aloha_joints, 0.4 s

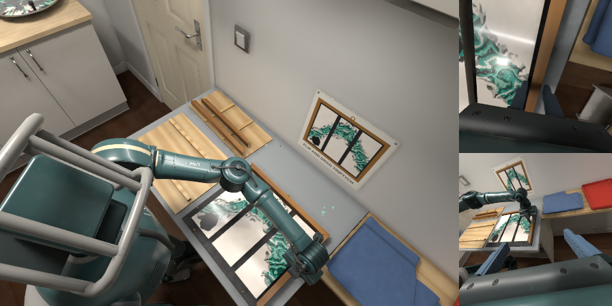R joints -25 53 64 126 -63 85 -24, 323 -359 306, 57 67 -48, 71 -69 -12, 110. L joints 79 -6 -93 52 -97 84 91, 512 -61 42, -3 4 -100, 53 -85 -5, 31. Torso joints 363. Base. Camera 284 -185 958, 8 55 -83, 99 -15 -1
[1.372, -0.109, -1.629, 0.910, -1.701, 1.470, 1.593, 0.28, -0.436, 0.928, 1.119, 2.195, -1.102, 1.476, -0.425, 1.00, 0.363, 0.000, 0.000, 0.000]

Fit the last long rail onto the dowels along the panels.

[1.438, -0.090, -1.595, 0.963, -1.667, 1.533, 1.617, 0.28, -0.436, 0.928, 1.120, 2.195, -1.102, 1.476, -0.425, 1.00, 0.363, 0.000, 0.000, 0.000]
